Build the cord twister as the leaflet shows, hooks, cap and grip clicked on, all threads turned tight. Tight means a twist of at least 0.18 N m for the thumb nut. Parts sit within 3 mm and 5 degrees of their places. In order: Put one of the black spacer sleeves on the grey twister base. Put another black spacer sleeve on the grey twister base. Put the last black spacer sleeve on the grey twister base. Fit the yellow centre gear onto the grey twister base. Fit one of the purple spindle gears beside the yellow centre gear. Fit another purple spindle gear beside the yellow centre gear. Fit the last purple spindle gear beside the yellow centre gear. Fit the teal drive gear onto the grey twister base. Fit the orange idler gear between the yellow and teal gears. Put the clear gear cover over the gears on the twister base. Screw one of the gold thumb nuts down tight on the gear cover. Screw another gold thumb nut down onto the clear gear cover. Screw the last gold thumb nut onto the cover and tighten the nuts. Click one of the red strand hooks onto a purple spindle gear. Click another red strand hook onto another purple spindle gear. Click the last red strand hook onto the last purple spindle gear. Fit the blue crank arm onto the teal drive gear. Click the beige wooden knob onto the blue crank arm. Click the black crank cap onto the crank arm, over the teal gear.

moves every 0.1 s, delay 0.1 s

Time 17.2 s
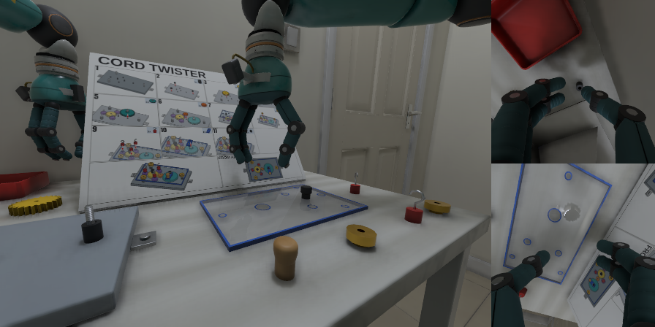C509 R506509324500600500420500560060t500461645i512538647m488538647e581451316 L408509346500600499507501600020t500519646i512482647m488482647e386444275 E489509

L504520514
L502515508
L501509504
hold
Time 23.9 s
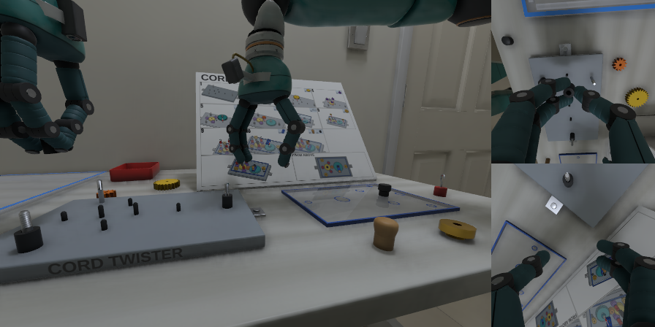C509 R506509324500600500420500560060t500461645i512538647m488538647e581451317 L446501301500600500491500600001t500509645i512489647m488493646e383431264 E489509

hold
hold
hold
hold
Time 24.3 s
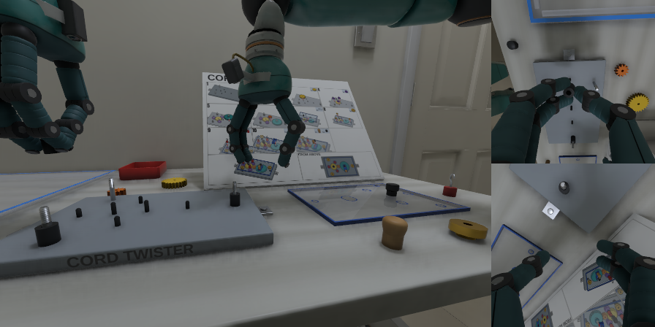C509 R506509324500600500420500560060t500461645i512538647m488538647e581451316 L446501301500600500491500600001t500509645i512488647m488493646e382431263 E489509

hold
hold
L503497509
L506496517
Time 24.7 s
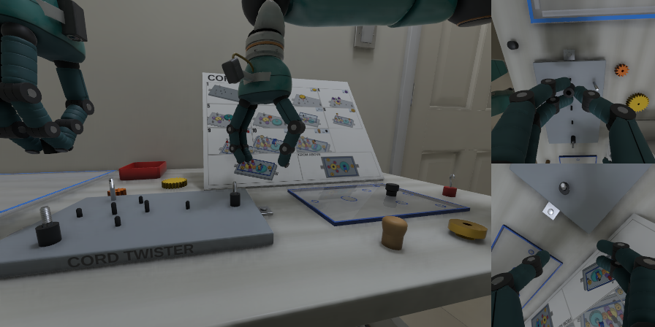C509 R506509324500600500420500560060t500461645i512538647m488538647e581451316 L447500301500600500491500600001t500509645i512488647m488493646e382431263 E489509

L508500521
L508507522
L507514519
L505520514
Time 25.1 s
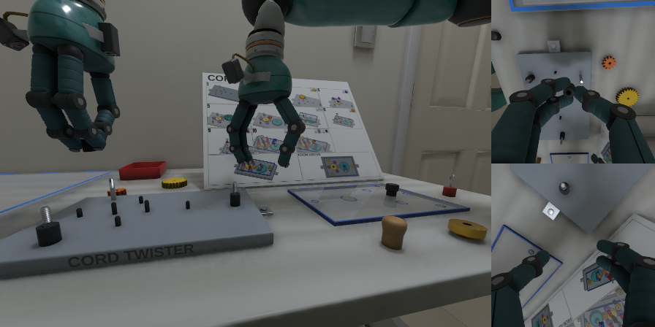C509 R506509324500600500420500560060t500461645i512538647m488538647e581451316 L450502311500600500491500600001t500509645i512488647m488493646e388432271 E489509

L503520509
L502516506
L501509503
hold
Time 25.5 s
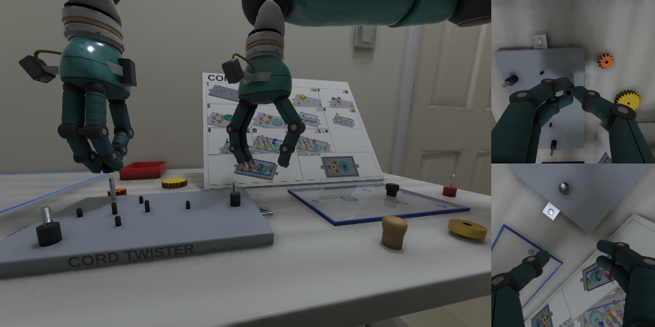C509 R506509324500600500420500560060t500461645i512538647m488538647e581451316 L451509313500600500491500600001t500509645i512488647m488493646e390435274 E489509

L500500500500501500500
hold
hold
L500502502495500501500
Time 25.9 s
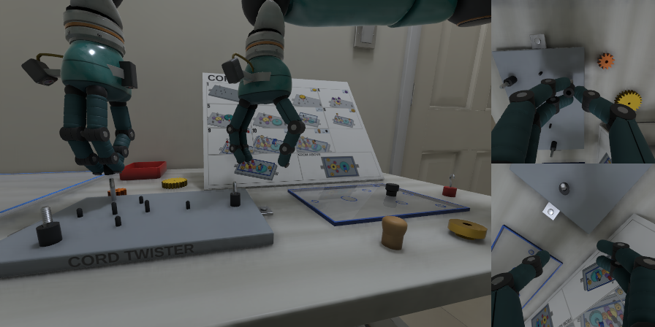C509 R506509324500600500420500560060t500461645i512538647m488538647e581451316 L452509314500600500492500600001t500509645i512488647m488493646e390435274 E489509

L500504503490500501500e511501511
L500504503492500501500
L500502501
L500504499
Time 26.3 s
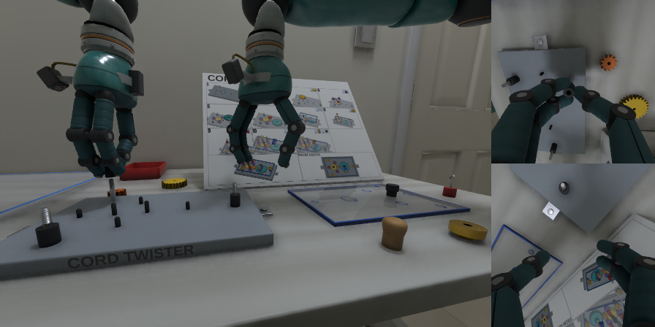C509 R506509324500600500420500560060t500461645i512538647m488538647e581451316 L451511314498599490492510599001t500509645i512488647m488493646e393436277 E489509

L500506500
L500510500
L500513500
L500515500
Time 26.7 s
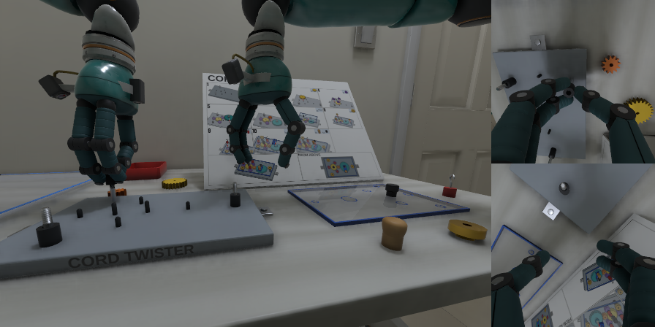C509 R506509324500600500420500560060t500461645i512538647m488538647e581451316 L451514314498599490492510599001t500509645i512488647m488493646e393437278 E489509

L500514500
L500511500
L499507500
L499504500
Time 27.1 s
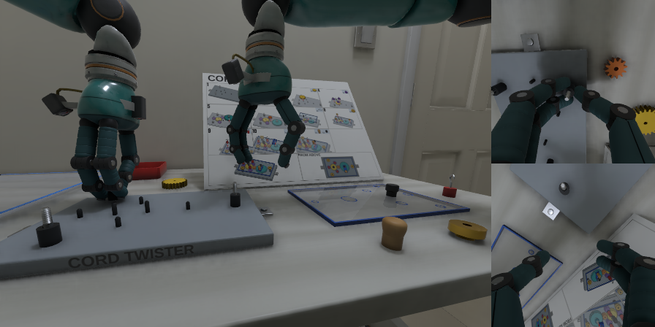C509 R506509324500600500420500560060t500461645i512538647m488538647e581451316 L451519314498600490492510599001t500509645i512488647m488493646e393440280 E489509

hold
Lt500498499i500506497
L500501499
Lt500498500i500505498
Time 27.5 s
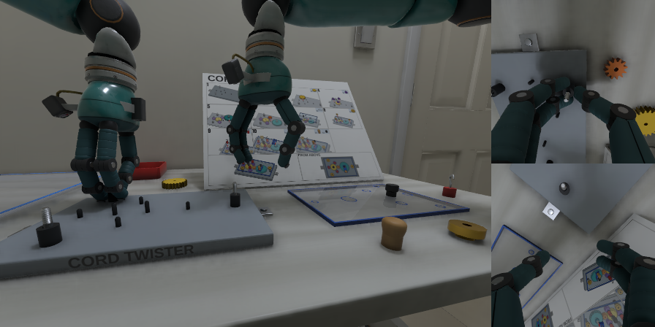C509 R506509324500600500420500560060t500461645i512538647m488538647e581451316 L451519314498600491492509599000t500508645i512488647m488493646e393440280 E489509

L500502500t500499500i500502500
Lt500501500i500499501m500499500
Lt500502500i500498500m500497500
Lt500504500i500497500m500496500
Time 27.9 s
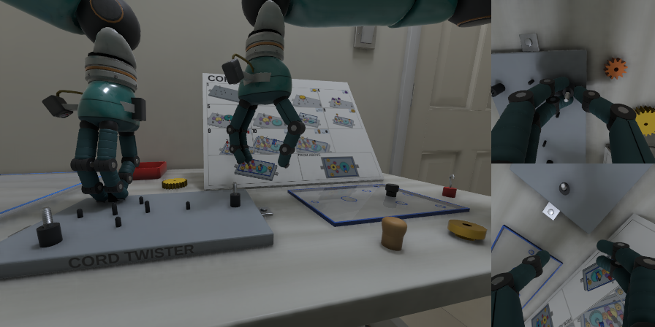C509 R506509324500600500420500560060t500461645i512538647m488538647e581451316 L451520314498600491492509599001t500508644i512487648m488493646e393440280 E489509

L500501499t500505500i500496499m500495500
R499499500 L500499499t500516501i500488499m500484501
R492495497 L499494500t500521502i500486499m500479501
R483491494 L499487500t500521501i500492499m500486500
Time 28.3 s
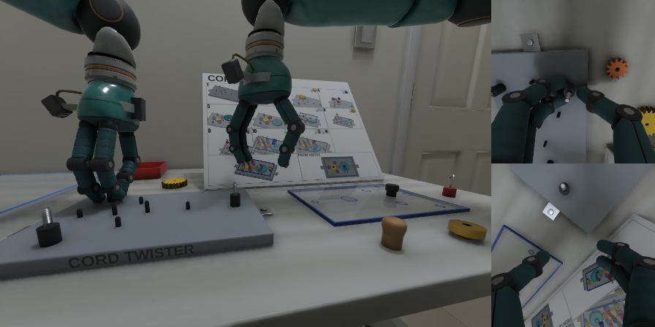C509 R506509324500600500420500561060t500461645i512538647m488538647e581451316 L451519314498600490492510599018t500517644i512479647m488484646e393440280 E489509

R470491491 L497478499t500509501i500498500m500494500
R460493488 L491472496t500499500
R450497488 L473478489m500501500
R445499492e445497504 L456488481e467497463
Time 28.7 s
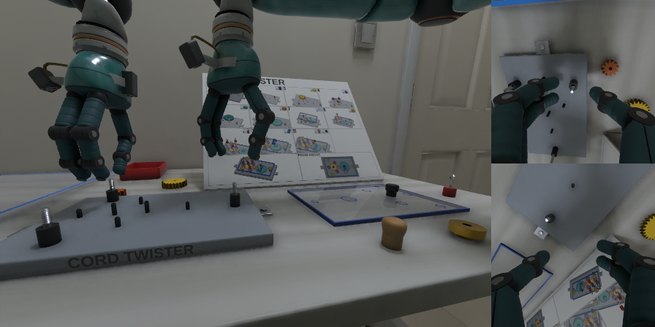C509 R492505320500600500420500560060t500461645i512538647m488538647e569449319 L448510313498600491492509599038t500529646i512474647m488474646e391437277 E489509

R446500509e447499501 L448495477501500500500t500498500e463503456
R452501527e452504498 L447498476501500500500e464507453
R463508540e459510498 L447500478501500500500e468510452
R472515544e466514497 L447500479e472512451
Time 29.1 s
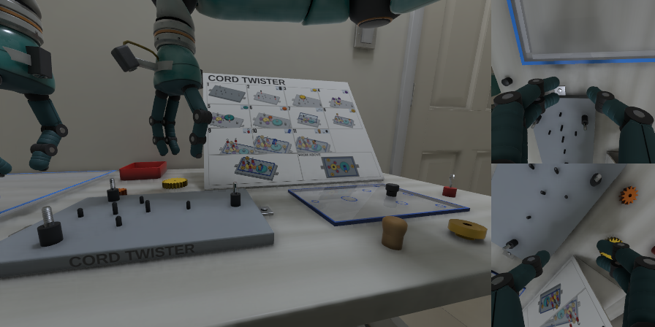C509 R470506326500600499420500560060t500461645i512538647m488538647e547449320 L426508304499600492492508599035t500526645i512475647m488474646e376438259 E489509

R481523538501500500500 L446501481501500500500e477514452
R487525527 L446500484
R492522517 L445500487501500500500
R496517510 L443500491
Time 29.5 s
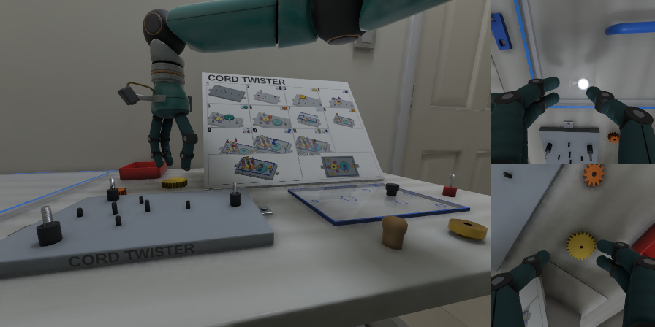C509 R462515340500600500420500561060t500461645i512538647m488538647e534456319 L403507296499600494492506599034t500526645i512475647m488474646e365443238 E489509

R498509505 L443501496501500500500
L442501500
L442500504502500501500
L443500508
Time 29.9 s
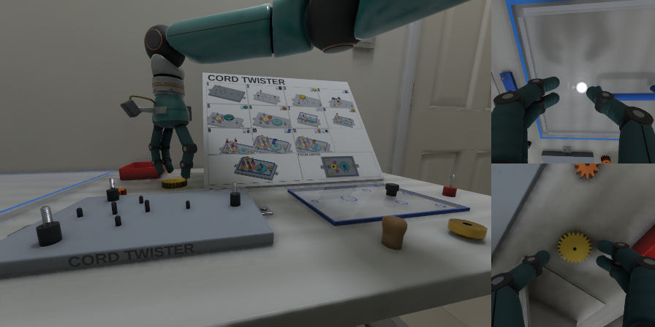C509 R461518342500600500420500560060t500461645i512538647m488538647e532459319 L375508296500600496492504600034t500526645i512475647m488474646e362449225 E489509

L444500511
L444501513501500501500
L444502514502500501500
L446504514502500501500e503496521
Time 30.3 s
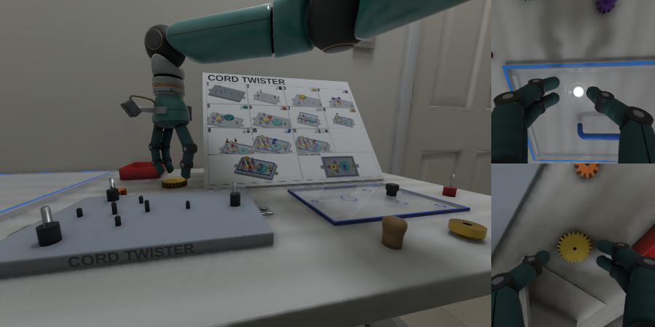C509 R461518342500600500420500561060t500461645i512538647m488538647e532459319 L354508301500600497492503600034t500526645i512475647m488474646e362449227 E489509

L454508513502500501500
L463510511502500501500
L475513506
L485510504
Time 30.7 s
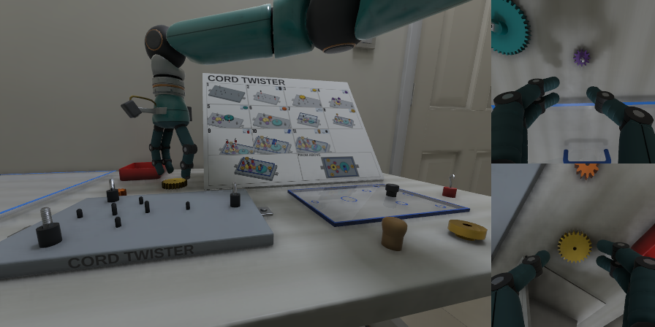C509 R461518342500600500420500561060t500461645i512538647m488538647e532459319 L336512306501600499492501600034t500526645i512475647m488475646e363449236 E489509

L493506502501500501500
hold
hold
hold
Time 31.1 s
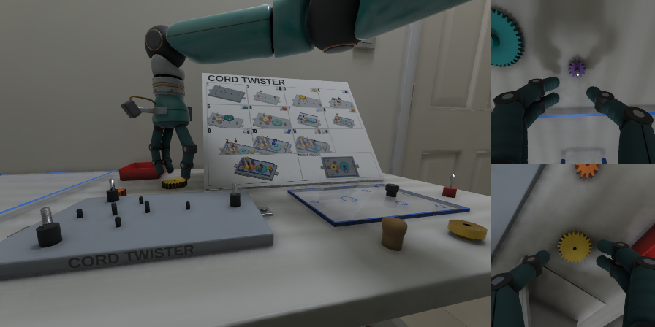C509 R461518342500600500420500561060t500461645i512538647m488538647e532459319 L333514306500600500492500600034t500526645i512475647m488475646e364450239 E489509

hold
R499507500500503500500
R499513500500506500500
R499515501500507500500
R500512500500506500500
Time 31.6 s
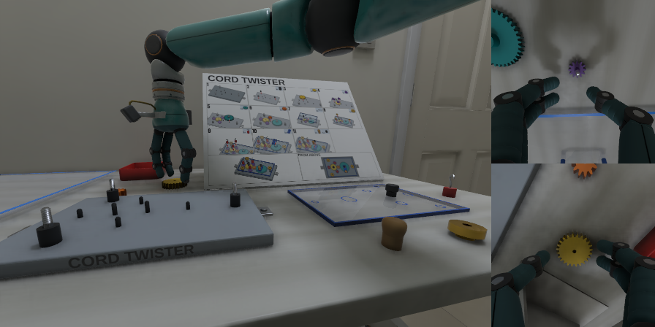C509 R461521342500600500423500564060t500461645i512538647m488538647e532460319 L333514306500600500492500600034t500526645i512475647m488475646e364450238 E489509

R500507500500504500500
hold
hold
Rt500504500i500496500m500496500
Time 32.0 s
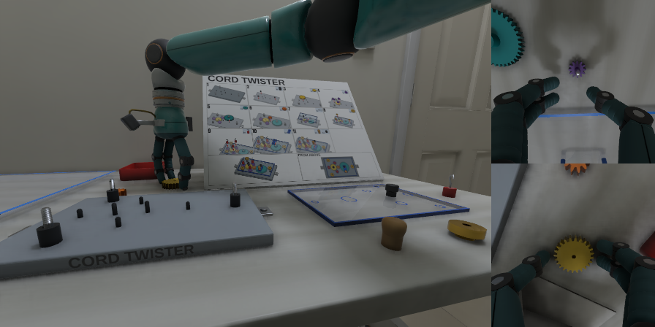C509 R461524342499600500427499569059t500461645i512538646m488538647e532462319 L333514306500600500492500600034t500526645i512475647m488475646e364450238 E489509

R501500500t500505500i500495500m500495500
hold
Rt500505500i500495500m500495500
Rt500505500i500495500m500495500
Rt500505500i500495500m500495500
Rt500502500i500499500m500495500
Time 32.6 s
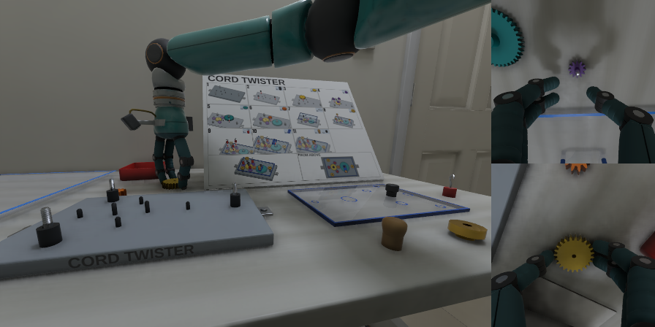C509 R461523342500600500427500569047t500468646i512532647m488532647e532462319 L333514306500600500492500600034t500526645i512475647m488475646e364450238 E489509

Ri500499500m500499500
Rt500505499i500496499m500497499
R500500500t500509498i500494499m500495499
R500495499t500510498i500493499m500493499
R500488496i500492499m500493499
R502479489500498500500
R504475480500497500500
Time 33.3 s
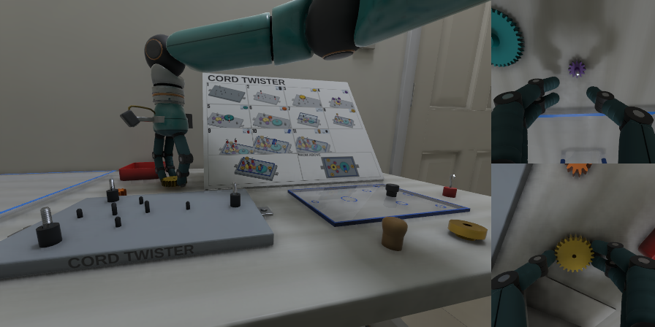C509 R461520341500600500427500568045t500469645i512531647m488531647e533459319 L333514306500600500492500600034t500526645i512475647m488475646e364450238 E489509

R506477468500495500500e513481501 Le500500501
R507484458500493500500e514482500
R508491453499492500500 Le500500500
R509496452499493500500
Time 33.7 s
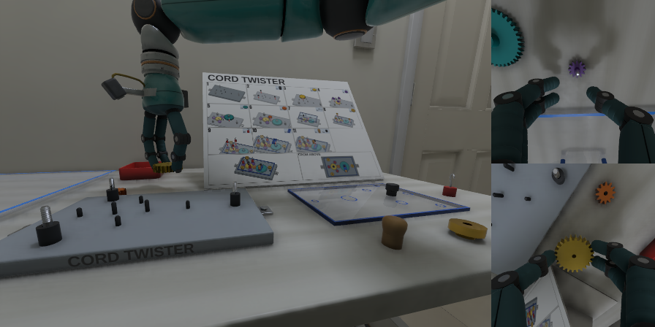C509 R463512329500600501422499563045t500469645i512531647m488531647e538453319 L333513307500600500492500600034t500526645i512475647m488475646e364449238 E489509

R507497452499493500500
R504501452499492500500
R493502461500492500500
R484504471500493500500
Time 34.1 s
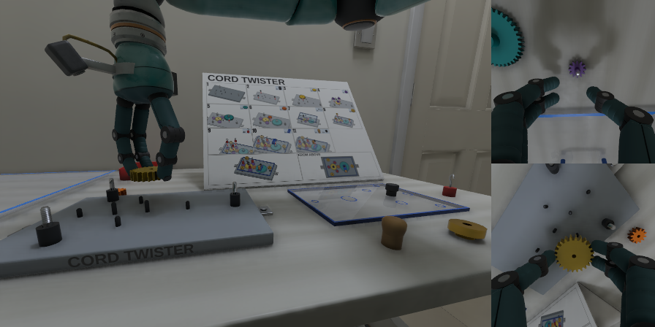C509 R466511308500600500416499554044t500469645i512531647m488531647e540450319 L333514306500600500492500600034t500526645i512475647m488475646e364449238 E489509

R483508483499494499500
R489510493499495500500
R495508498
hold
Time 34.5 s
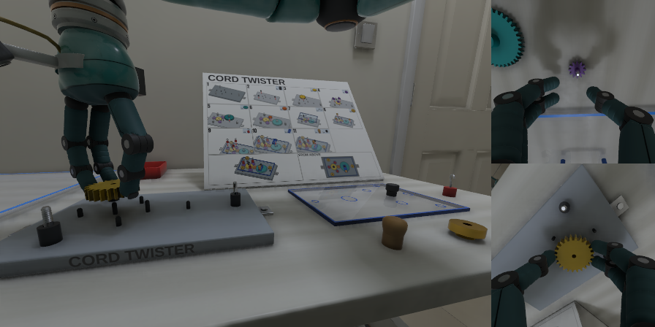C509 R460514300500600500411500546044t500469645i512531647m488531647e533452318 L333514306500600500492500600034t500526645i512475647m488475646e364449238 E489509

hold
hold
R500501501 L495500501
R500503502501500500500 L490500502
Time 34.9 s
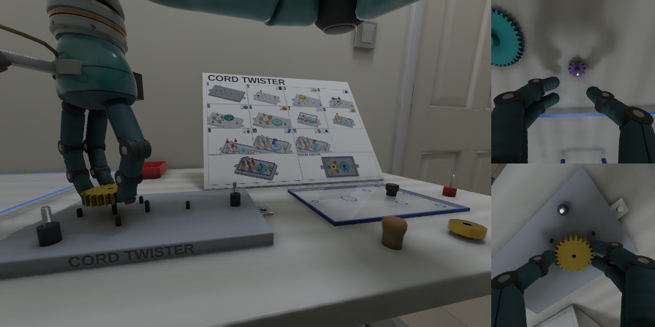C509 R460515300500600500411500545044t500469645i512531647m488531647e533453318 L333514306500600500492500600034t500526645i512475647m488475646e364449238 E489509

R500505501 L488500503
R500507500 L489501502
R500508500 L493507501
R500509500 L497513500
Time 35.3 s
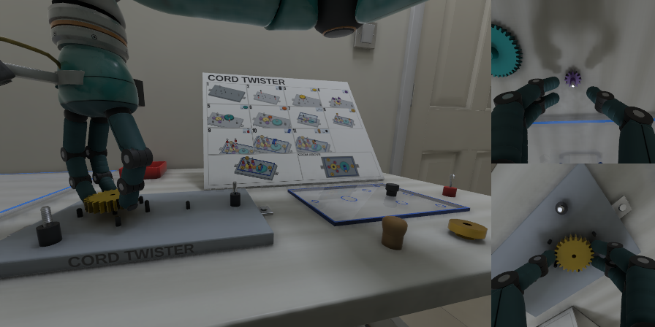C509 R460517300500600501411499545044t500469645i512531647m488531647e532454318 L328514308500600500492500600034t500526645i512475647m488475646e364450242 E489509

R500508500 L499516500
R500506500 L500516501
L500515500
L500512500
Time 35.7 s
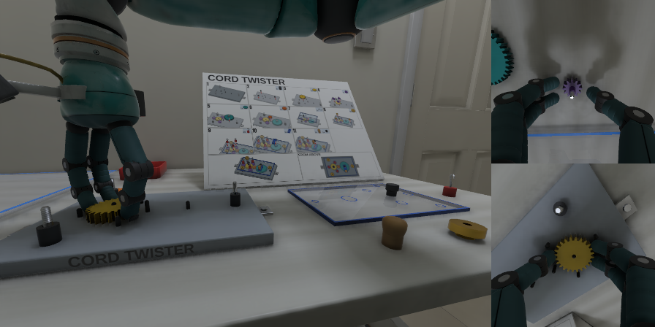C509 R460520300500600501411499545044t500469645i512531647m488531647e532455319 L328521308500600500492500600034t500526645i512475647m488475646e364452243 E489509

hold
L500502500
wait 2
Rt500505499i500496499m500496499 L500501500t500495500i500505500m500505500
R500500500t500499500i500499500m500499500 L500500500
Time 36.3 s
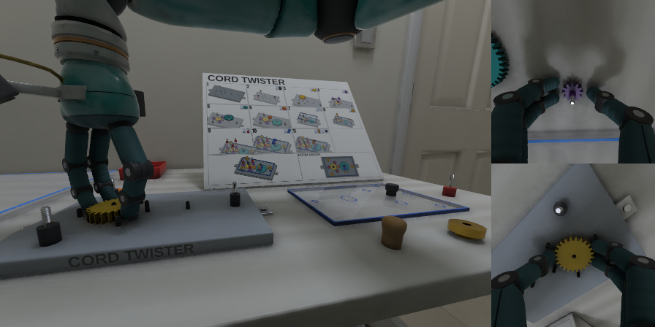C509 R460520300500600501411499545044t500469645i512531647m488531647e532456319 L328523308500600500492500600034t500526645i512475647m488475646e364453243 E489509

Rt500498500i500502500m500502500 Lt500495500i500505500
R500498500t500497500i500503500m500503500 Lt500495500i500505500m500505500
R500493500t500497500i500504500m500504500 Lt500495500i500505500
R500487500t500495500i500505500m500505500 Lt500495500i500505500m500504500
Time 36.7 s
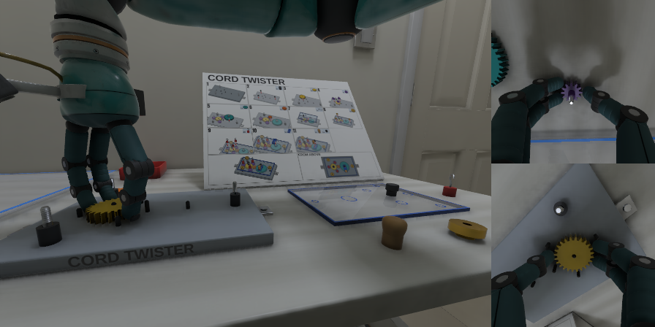C509 R460519300500600501411499545049t500467645i512533647m488533647e532455319 L328523308500600500492500600023t500520646i512481647m488480646e364453243 E489509

R503477501i500503500m500503500 Lt500500499i500502500m500499500
R509470503 Lt500496498i500502499m500503499
R527473507e529483503 Lt500493497i500504498m500505498
R545481511e547487506 L500499500t500490497i500506498m500507498
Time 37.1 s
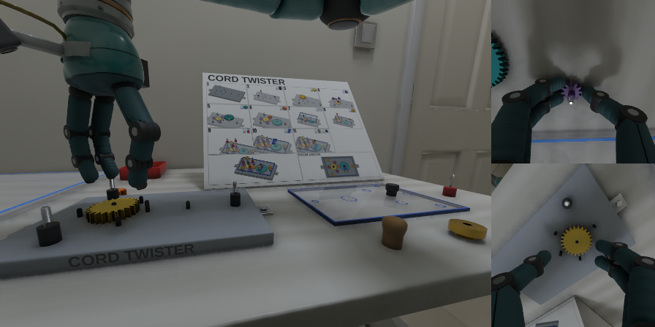C509 R463509301499600501411499545057t500463645i512536647m488536647e535451318 L328523308500600500492500600021t500519645i512482647m488481647e364453243 E489509

R556490514e557495506 L502495501t500491497
R559496515e562500503 L505489501i500506498
R558500514e560501498 L511480501500501500500t500494498
R556502514499500499500 L519472501500502500500t500496499i500505498m500504499
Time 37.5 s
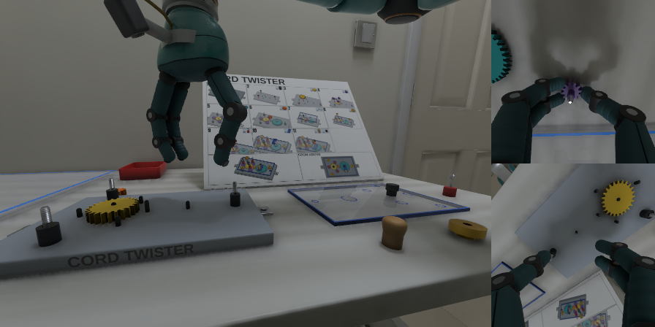C509 R487505307499600501411499545057t500462645i512536647m488536647e557448320 L329520308500600500492500600018t500518645i512482647m488482646e364452242 E489509

R548504512 L533469502500503500500
R538506509 L546472502500503499500
R526508507 L554480502500503499500t500495498i500504499
R516508505 L558489503500503499500t500494498i500505499
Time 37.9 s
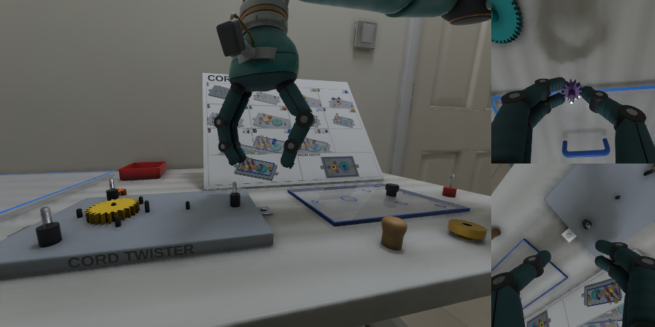C509 R506508311499600500411499545057t500462645i512536647m488536647e579450317 L345507308500600500496500600019t500518645i512483646m488482646e363448236 E489509

R508505502 L561496504499504499500t500493498m500505499
L562499503499504499500t500492497i500506498m500505498e502495502
L561500502500504499500e503493505
L561499502500503499500i500507497m500506498e504493510
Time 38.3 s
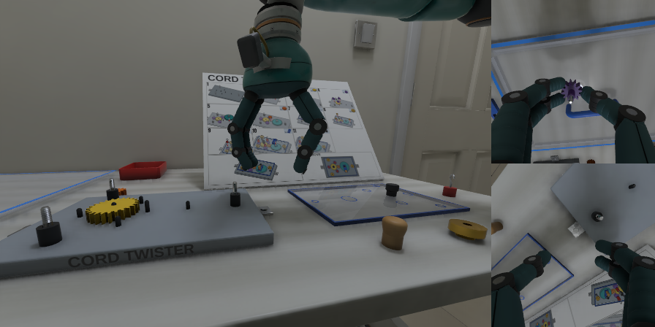C509 R509509312500600500411500545057t500462645i512536647m488536647e584451315 L374505309499600500502500600018t500518645i512482647m488482646e364446235 E489509

L561500503500503499500t500493498i500506498m500505499e506492517
L561500503500504499500i500507498m500506499
L561500503500504499500t500492497m500506498
L561500503500503499500t500495499i500505499m500504499
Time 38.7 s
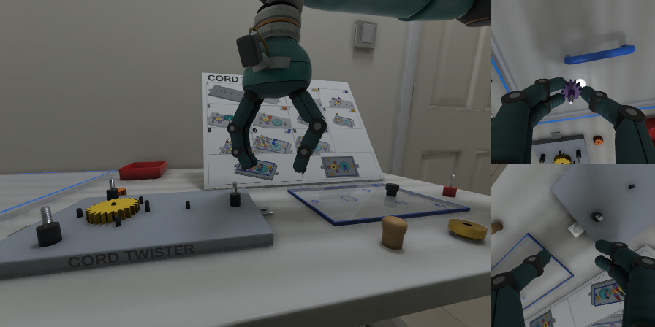C509 R509509312500600500411500545057t500462645i512536647m488536647e584451315 L397505309500600500507500600018t500518645i512483646m488483646e366443240 E489509

L560501503499503499500
L557502502499503500500e518487532
L549504502500504500500t500494498e518488528
L539506502500504499500
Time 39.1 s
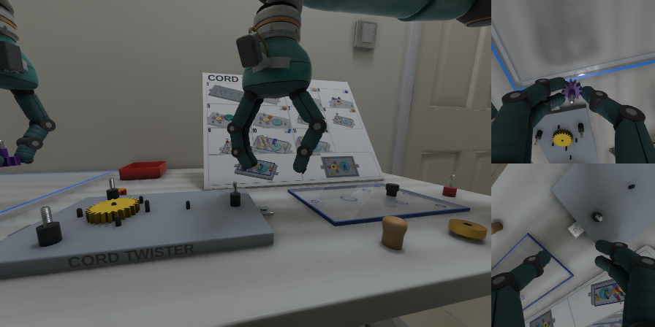C509 R509509312500600500411500545057t500462645i512536647m488536647e584451315 L422506310499600500512500599019t500518646i512483647m488483646e372439253 E489509

L527508501500503499500
L517508501
L508505500
hold
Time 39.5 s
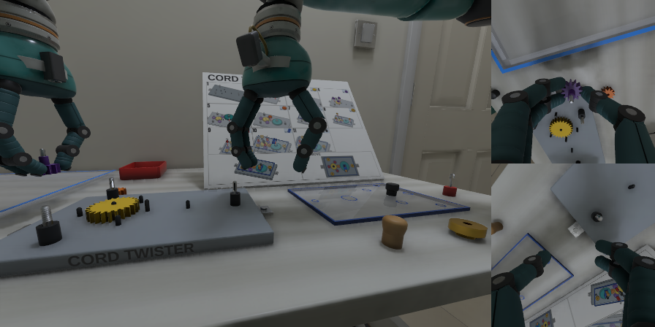C509 R509509312500600500411500545057t500462645i512536647m488536647e584451315 L432509311500600500515500599019t500518646i512483647m488482646e378437261 E489509

hold
hold
L500500501500501500500 B499500500
B491500500
B479501500
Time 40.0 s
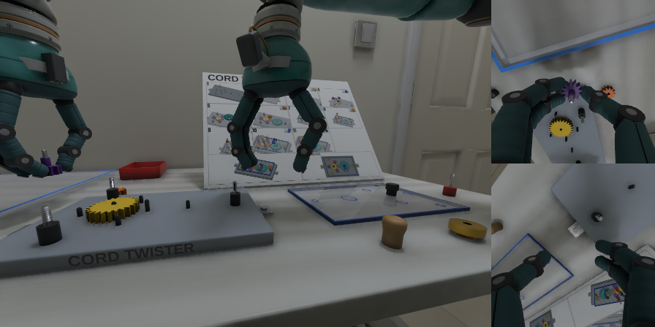C509 R509509312500600500411500545057t500462645i512536647m488536647e584451315 L433509311500600500516500599019t500518646i512483647m488482646e378437261 E489509

L500498497 B472501499
B477501499
hold
hold
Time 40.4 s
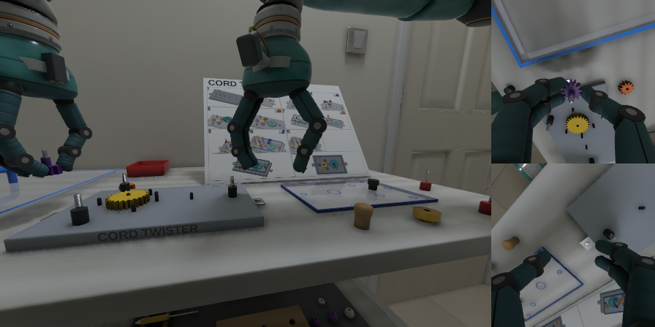C509 R509509312500600501411499545057t500462645i512536647m488536647e583451316 L432509311500600501516500599019t500518646i512483647m488482646e377437262 E489509

hold
hold
hold
hold
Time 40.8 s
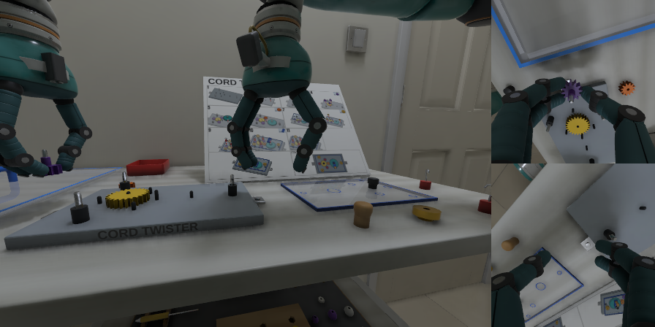C509 R509509312500600500411500545057t500462645i512536647m488536647e584451315 L432509311500600500516500599019t500518646i512483647m488482646e378437261 E489509

hold
L509497500
L518494499
L525496499
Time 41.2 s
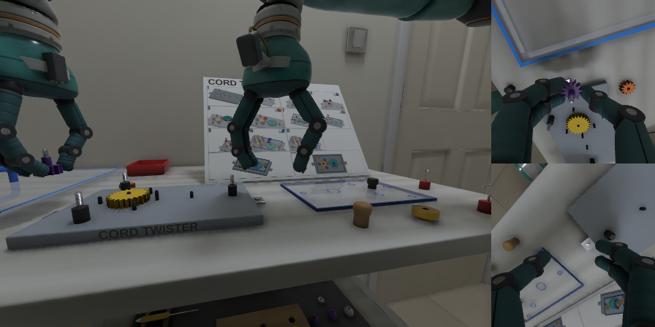C509 R509509312500600500411500545057t500462645i512536647m488536647e584451315 L435508310500600500516500599019t500518646i512483647m488482646e380436263 E489509

L526501499
L525509499
L522515498
L516516499
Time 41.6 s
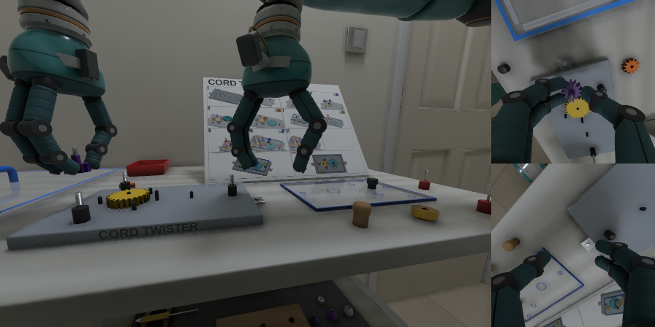C509 R509509312500600500411500545057t500462645i512536647m488536647e584451315 L444509310500600500516500599019t500518646i512483647m488482646e384436269 E489509

L510514499
L504508500e504499504
L501503500
hold
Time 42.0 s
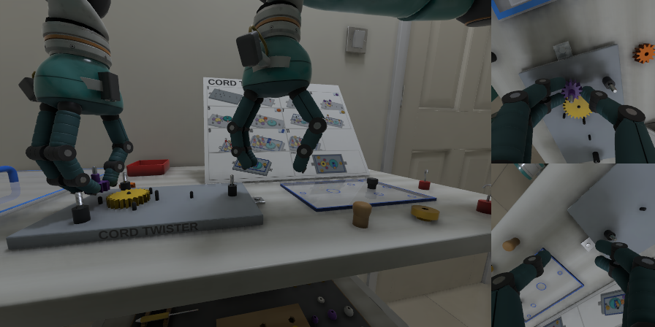C509 R509509312500600500411500545057t500462645i512536647m488536647e584451315 L449515309500600500516500599019t500518646i512483647m488482646e387437273 E489509

hold
L501501500499506500500
L502501500499511501500
L502502500499509501500
